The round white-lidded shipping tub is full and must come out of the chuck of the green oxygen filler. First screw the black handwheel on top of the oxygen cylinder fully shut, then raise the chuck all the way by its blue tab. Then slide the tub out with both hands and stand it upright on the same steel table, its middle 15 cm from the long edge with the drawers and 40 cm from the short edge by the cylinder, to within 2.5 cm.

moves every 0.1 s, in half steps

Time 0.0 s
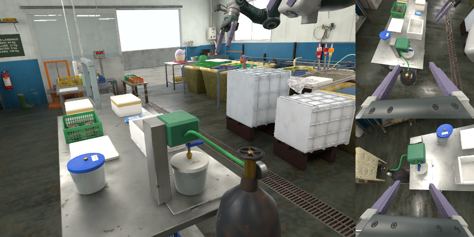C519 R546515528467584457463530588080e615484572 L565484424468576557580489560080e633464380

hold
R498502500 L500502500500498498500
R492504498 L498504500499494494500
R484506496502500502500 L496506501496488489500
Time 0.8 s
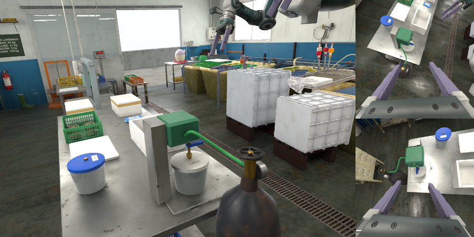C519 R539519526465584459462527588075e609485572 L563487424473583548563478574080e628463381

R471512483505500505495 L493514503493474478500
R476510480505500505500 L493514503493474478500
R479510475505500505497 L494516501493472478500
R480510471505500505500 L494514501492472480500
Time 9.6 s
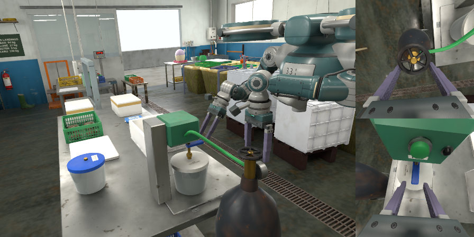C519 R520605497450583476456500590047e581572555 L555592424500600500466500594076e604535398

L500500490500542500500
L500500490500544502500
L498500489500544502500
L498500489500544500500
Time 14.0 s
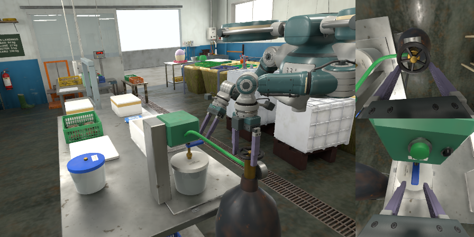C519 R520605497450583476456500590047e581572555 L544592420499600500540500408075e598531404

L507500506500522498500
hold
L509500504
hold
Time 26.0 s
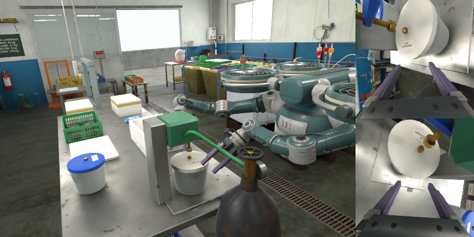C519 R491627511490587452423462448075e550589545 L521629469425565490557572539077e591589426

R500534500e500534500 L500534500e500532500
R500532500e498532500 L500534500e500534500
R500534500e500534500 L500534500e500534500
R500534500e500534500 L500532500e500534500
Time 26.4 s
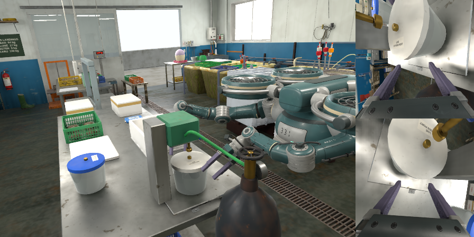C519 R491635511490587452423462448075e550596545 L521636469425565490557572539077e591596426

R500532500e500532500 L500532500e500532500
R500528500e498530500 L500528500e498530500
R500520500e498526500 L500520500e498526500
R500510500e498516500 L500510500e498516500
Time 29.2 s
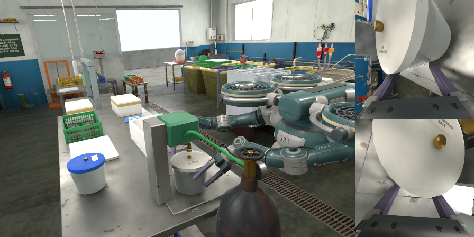C519 R492647504489587452423462449075e551609545 L512647472424564492557572540077e590603432

R504498493 L500498510504510501500
R505496495 L499498512
R504496499 L499498514502506502500
R506496501500500500500 L498498518502508502500
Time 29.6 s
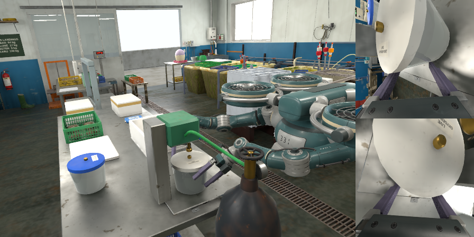C519 R493647505490587452422463449075e551609545 L512647473423564496558572539077e591603430

R505496505 L497498520
R506496510498500502500 L499498524502506500500
R507496514498500502500 L500498529502508500500
R509498516500502500500 L499498531503512503500
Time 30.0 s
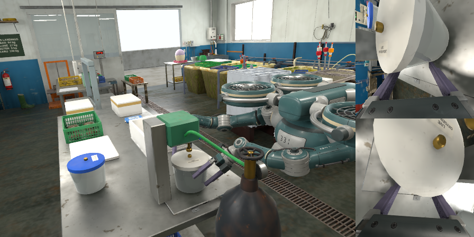C519 R494647508488587452421463451075e553609548 L513647475423564499559572537077e591603431

R512498521500504500500 L500496535503512503500
R512498527500504502500 L499498539505512503500
R515498534500504502500 L501498548507516504500
R518498537500506500500 L503498550509518506500
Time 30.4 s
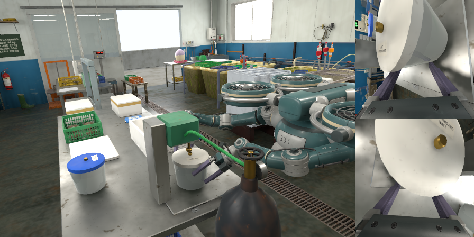C519 R496647515485587453418462456075e556610554 L513647481423563507561571534077e591604432

R520498539500506500500 L502496552509520506500
R521498542500506500500 L504496554507522506500
R523498542500508500500 L506494555507522506500
R525498543498508500500 L508496555509522504500
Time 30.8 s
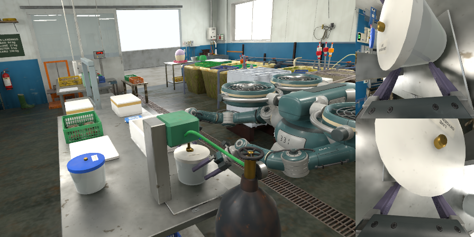C519 R500646524481587455415463463075e562609563 L514647489423561519563572529077e591605432

R526500541498506500500 L510496556509522504500
R524500538500506500500 L510496554507522504500
R523498536500506500500 L511496550505520505500
R522498530500506500500e528478529 L510496545505518505500
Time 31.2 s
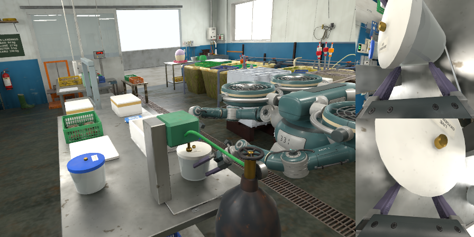C519 R504647533478587456413462469075e569605571 L515647497425558531565572525077e591606433

R517500522500504500500 L508496539505514503500
R515500516 L507496534505512503500
R512500511500500500500 L506498528503510503500
R509502506 L505498522502508502500
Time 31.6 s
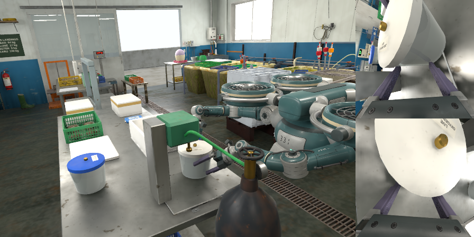C519 R506647537476587457412462472075e574602575 L516647501426557536566572523077e591607433

R505502507 L508498512
R500500510 L510494502
R496498518 L511494488
R493498523 L514492476
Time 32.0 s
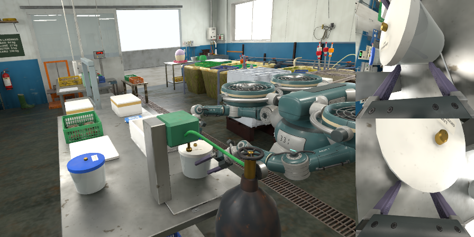C519 R505647540477587456412462471075e574602575 L518646500426556537566572522077e591607431

R493500521 L522488466
R494498515 L534480459500502500503
R498500510 L543474455
R499500504 L549470448
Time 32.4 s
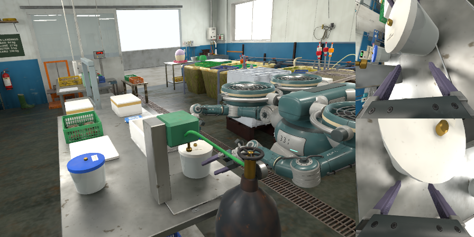C519 R505647543477587456412462471075e573602575 L526642491427556538566572521078e593606419

L550470442
L549472437
L548474435
L548476433
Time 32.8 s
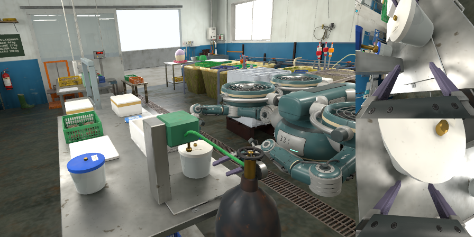C519 R504647543477587456412462471075e573602574 L537636477426556538566572521080e599603404

L542478440
L533482452
L520490474
L506498491
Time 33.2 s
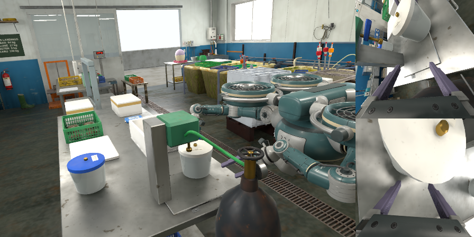C519 R505647542477587456412462471075e573602575 L543633469427556538566572521080e607601394

hold
hold
L500500500e498488502
R500492500e498490500 L500492500e498484500
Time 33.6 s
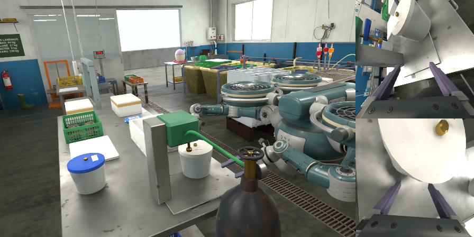C519 R505647542477587456412462471075e573602575 L543632469427556538566572521080e607600394

R500480500e498478500 L500478500e500478500
R500464500e498464500 L500466500e500466500
R500454500e498454500 L500454500e500454500
R500446500e498450500 L500446500e498448500
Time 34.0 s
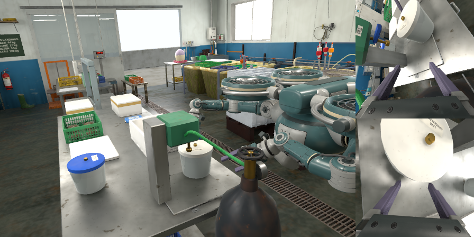C519 R504638543477587457412462471075e573595575 L543624469427556538566572521080e607593394

R500446500e498452500 L500446500e498450500
R500456500e498458500 L500456500e500458502
R500460500e498458500 L500460500e500460500
R500462500e498460500 L500460500e500460500
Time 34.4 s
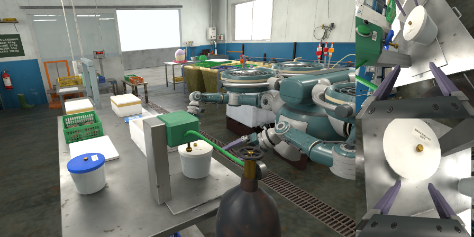C519 R504628543477587457412462471075e573585575 L543614469427556538566572521080e606583394

R500460500e498460500 L500460500e500460500
R500458500e498458500 L500458500e500458500
R500460500e498460500 L500460500e500460500
R500464500e500462500 L500462500e500462500
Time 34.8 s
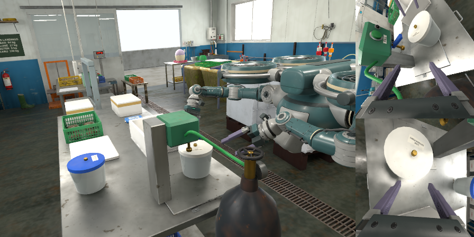C519 R504619543477587457412462471075e573576575 L543605469427556538566572521080e606574394

R500472500e500466500 L500472500e500468502
R500484500e500478500 L500486500e500482502
Re500490500
hold
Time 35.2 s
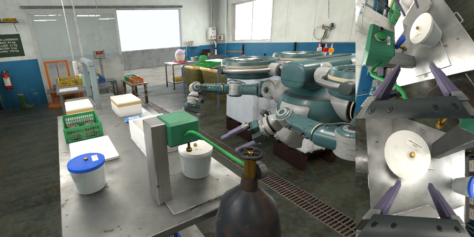C519 R504617543477587456412462471075e573571575 L543602469427556538566572521080e607570394

R500500500
hold
hold
R508500494505500497500 L503496495
